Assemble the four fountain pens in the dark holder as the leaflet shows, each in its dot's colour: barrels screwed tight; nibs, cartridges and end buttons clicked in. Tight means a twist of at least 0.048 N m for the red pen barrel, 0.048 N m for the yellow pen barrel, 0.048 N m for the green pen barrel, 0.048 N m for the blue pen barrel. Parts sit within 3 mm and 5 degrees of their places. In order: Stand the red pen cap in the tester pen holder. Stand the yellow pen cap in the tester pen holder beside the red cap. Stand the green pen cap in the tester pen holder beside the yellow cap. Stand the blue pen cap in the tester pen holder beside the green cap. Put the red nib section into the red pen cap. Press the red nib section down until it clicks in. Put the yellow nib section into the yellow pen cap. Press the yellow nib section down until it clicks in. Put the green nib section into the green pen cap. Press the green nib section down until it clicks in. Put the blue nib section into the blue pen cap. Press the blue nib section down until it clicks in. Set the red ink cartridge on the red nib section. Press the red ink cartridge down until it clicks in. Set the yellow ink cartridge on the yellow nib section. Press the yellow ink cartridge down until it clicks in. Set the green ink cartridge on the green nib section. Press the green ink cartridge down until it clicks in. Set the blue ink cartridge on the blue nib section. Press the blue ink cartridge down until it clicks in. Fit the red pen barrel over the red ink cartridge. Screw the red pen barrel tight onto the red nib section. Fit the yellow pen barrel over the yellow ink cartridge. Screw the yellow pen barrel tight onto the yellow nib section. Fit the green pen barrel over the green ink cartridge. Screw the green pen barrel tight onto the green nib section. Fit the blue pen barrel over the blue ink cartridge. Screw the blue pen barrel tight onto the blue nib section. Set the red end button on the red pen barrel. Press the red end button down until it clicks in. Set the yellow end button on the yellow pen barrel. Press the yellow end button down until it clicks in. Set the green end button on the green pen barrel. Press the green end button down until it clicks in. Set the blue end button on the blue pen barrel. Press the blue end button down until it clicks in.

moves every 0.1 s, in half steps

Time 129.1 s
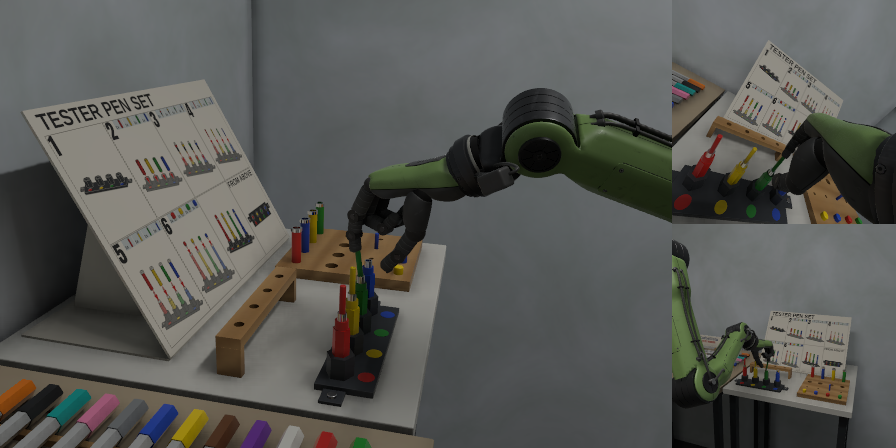C518 R517561415473595515418469548014t514529625i514572626m506543574r490540566e622539391

Ri503480497
Ri503480496
Ri503479496
Ri503479495
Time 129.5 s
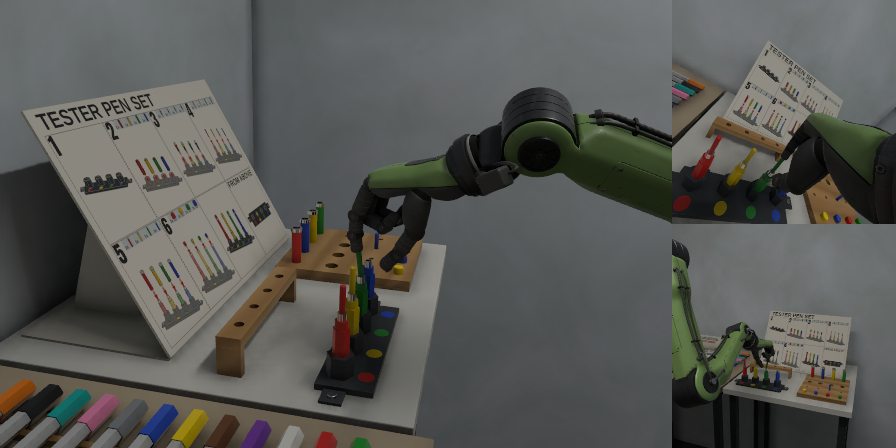C518 R517560415473595515418469548012t514529625i514568626m506543574r490540566e622539391

Ri503479495
Ri503479494
R511542498i503479494
R514542498
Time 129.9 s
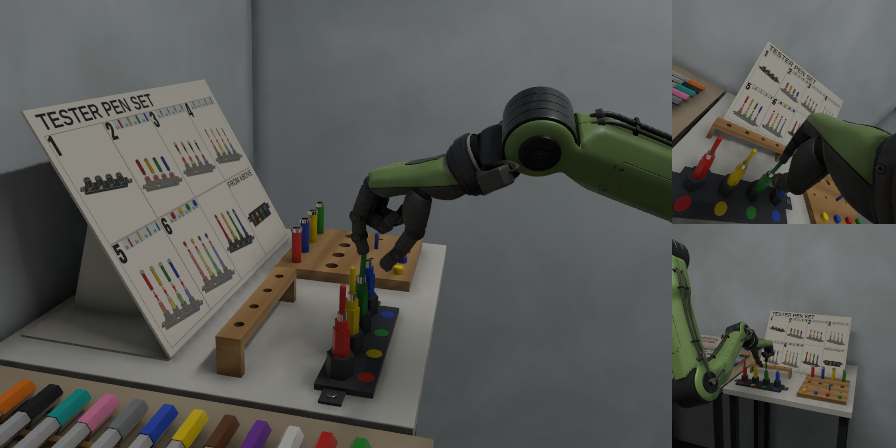C518 R517560414473595515418469548007t514529625i516558623m506543574r490540566e622539391

R513544499496502487500
Ri502488497
Ri502489498
Ri501490498
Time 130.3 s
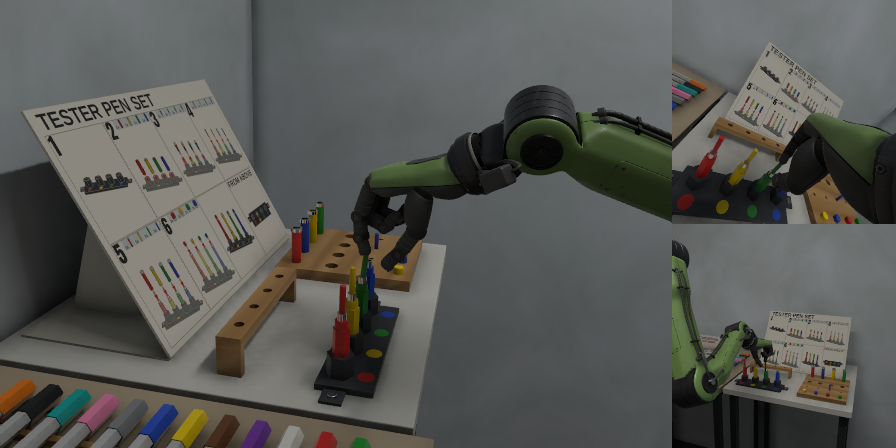C518 R517560414473595515418469548007t515529625i516560624m506543574r490540566e622539391

Ri501491499
Ri501491499
Ri501492499
hold
Ri501493499
hold
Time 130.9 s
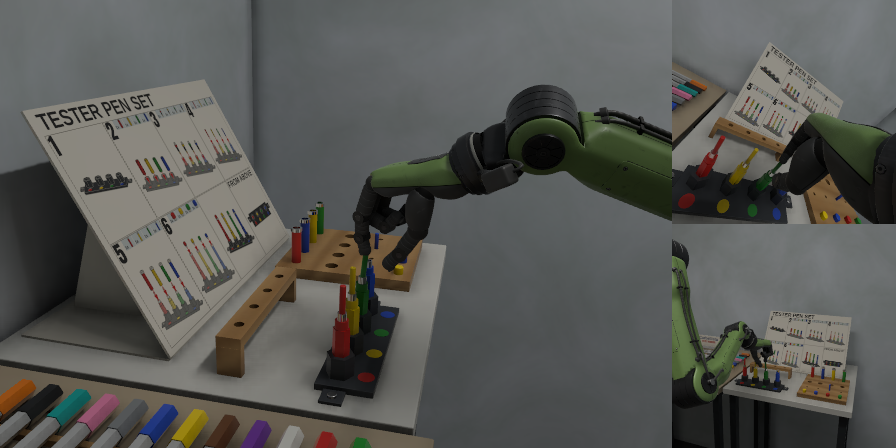C518 R517560414473595515418469548008t515529625i516561625m506543574r490540566e622539391

R508544506t500501500
R507526507495506488500i501493499
R507504507493510487500i501493499
R504486507495512488500i501493498
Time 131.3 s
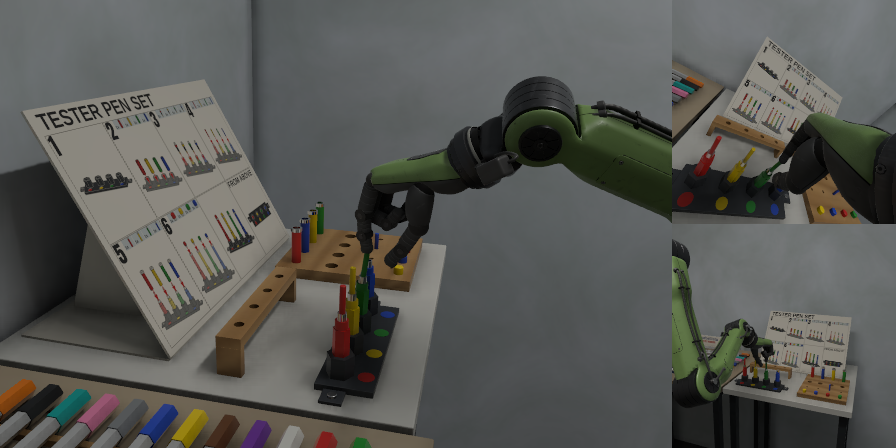C518 R518559415478596514419474552007t515530625i516561626m506543574r490540566e621539391

R503474509496512493500i501494498
R503472527497516494500
R505484550497524494500i499505501
R503498574496530496500i499507502
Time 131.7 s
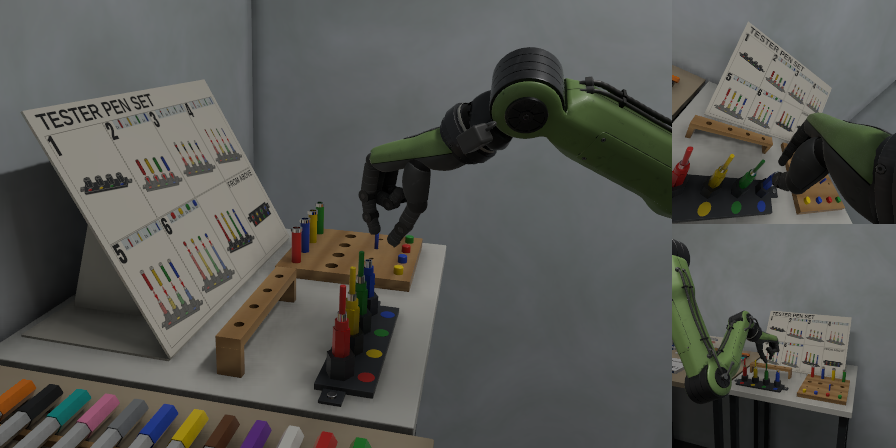C518 R519555422483598514425478563006t515530625i516558625m506543574r490540566e617538397

R500504588496534496500
R501508592496536496500
R504508589496538496500
R506508585496538496500
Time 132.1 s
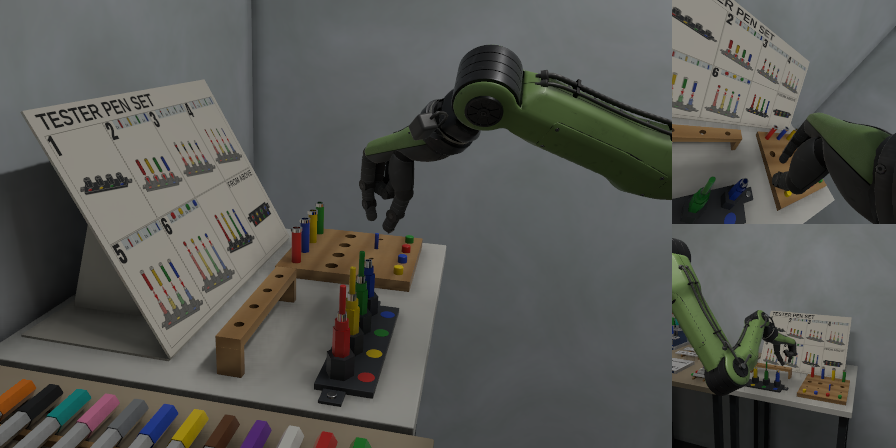C518 R520557440490598514443483580008t515530625i516562626m506543574r490540566e612534407

R504508586497536497500
R504508586497536497500
R505510588496536498500
R505510588494538497500
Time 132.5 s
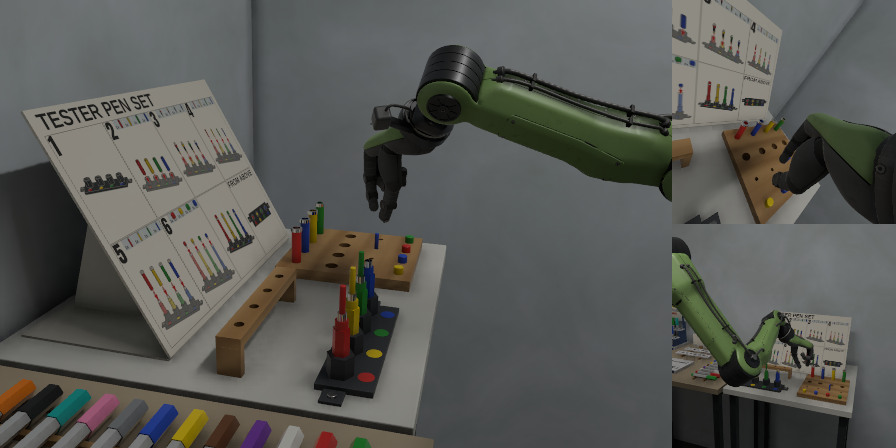C518 R521559457495599513466486593008t515530625i516562626m506543574r490540566e605530413

R507514589494536497500
R507522595494534497500
R507532598494532500500
R506546585494524500500
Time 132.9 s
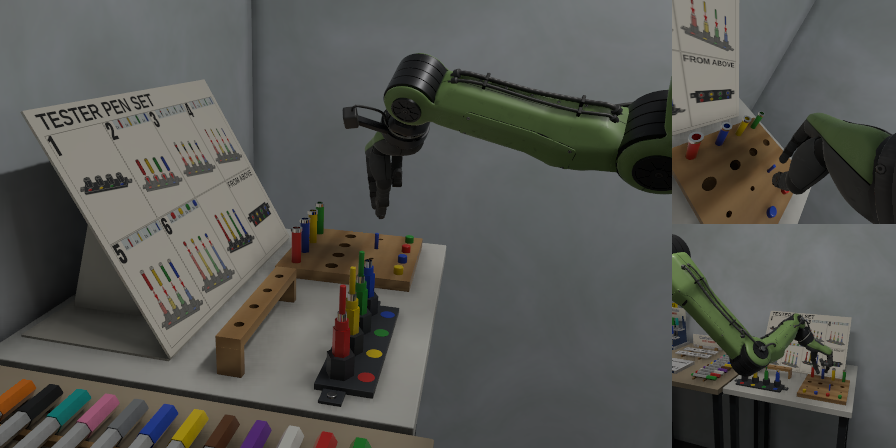C518 R522565476499600509489491599008t515530625i516562626m506543574r490540566e595527418

R505558561494512500500
R506560533497502500500
R504550513497496500500
R503540500500492500500
